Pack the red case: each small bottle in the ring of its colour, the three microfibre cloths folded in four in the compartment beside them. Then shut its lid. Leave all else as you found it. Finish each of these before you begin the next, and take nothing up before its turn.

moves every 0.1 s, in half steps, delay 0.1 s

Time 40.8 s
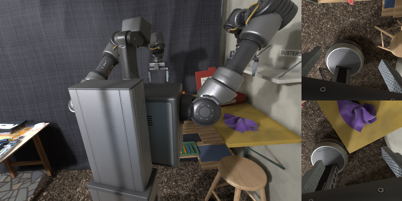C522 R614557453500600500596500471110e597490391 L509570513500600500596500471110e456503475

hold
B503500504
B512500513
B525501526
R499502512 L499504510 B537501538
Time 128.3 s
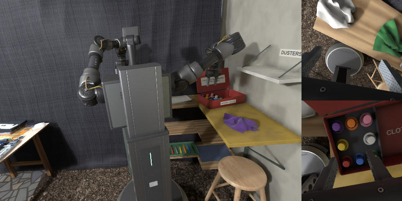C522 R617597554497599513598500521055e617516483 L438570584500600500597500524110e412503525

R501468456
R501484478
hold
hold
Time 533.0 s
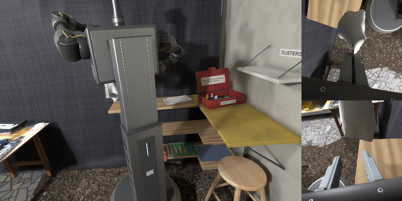C522 R446596570415549479476500597039e561534589 L402552566499600499506499400003e356461531

R494498497 L501498494500536498500
R494500497 L501498494500536498500
R492500497500502502500 L501498494500536500500e505488495
R493500495 L503498494500536500500
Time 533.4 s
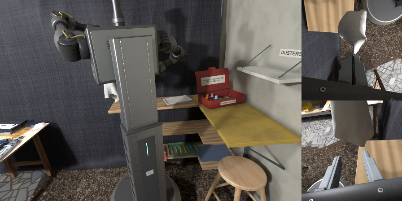C522 R445596570415548480477500597039e560534589 L402552565500600500480500402003e356460531

R495498495 L503498494502538500500
R494498497500502502500 L503498494502538500500
R494498499 L501498494500538500500
R494500497500502502500 L501500494500536500500
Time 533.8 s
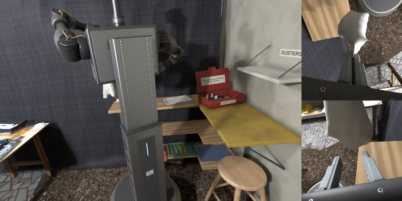C522 R443596569414547481478500598039e560535589 L403552565500600500455500411003e357459530

R494500497 L501500494500536500500
R494500497500502502500 L501500492500536500500
R494498497e494500503 L503498492500536500500
R494500497e494500503 L501498494500536500500
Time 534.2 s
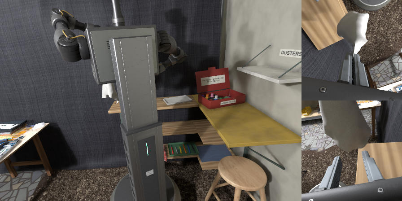C522 R442596569413546482479500598039e559537589 L403552564500600500433500425002e357458530

R492498497500502502500e494500503 L501498494500538500500
Re498504500 L502498496500538500500
R496498498500502502500 L504498497500536500500
R496500498 L503498494500536500500
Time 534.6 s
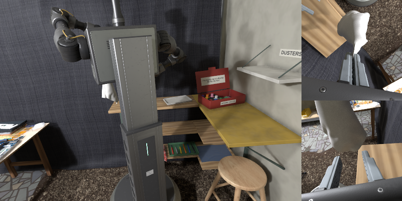C522 R441596569412545482480500598039e558537589 L403552563500600500416500446002e358457530

R494500497500502502500 L501498492500536500500e503490494
R492500497 L501498494500538500500e505488495
R492498497502502502500 L501498494500536500500
R494498497 L501498494500536500500
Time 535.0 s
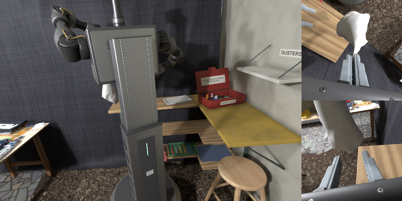C522 R440596569412544483481500598039e557538589 L404552563500600500405500469002e359455529

R494500497500502502500 L501498494500536500500
R494500497 L503498494500538500500
R494500497500502502500 L503500494500536500500
R494498497 L503500494500536498500
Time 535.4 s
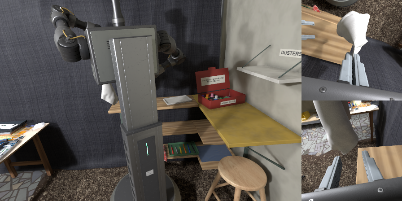C522 R438596569411543484483500598039e557539589 L404551562499600500400499495002e359454529

R494498497500502502500 L501498494500536498500
R494498497 L501498494500536500500
R497500496 L501498494500522500500
hold
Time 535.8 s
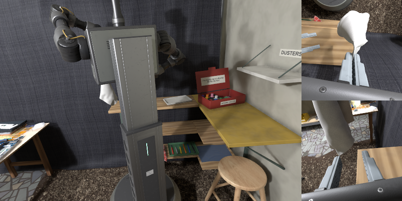C522 R437596569410542485484500599039e556540589 L404551561500600500402500519002e359454528

hold
hold
hold
hold
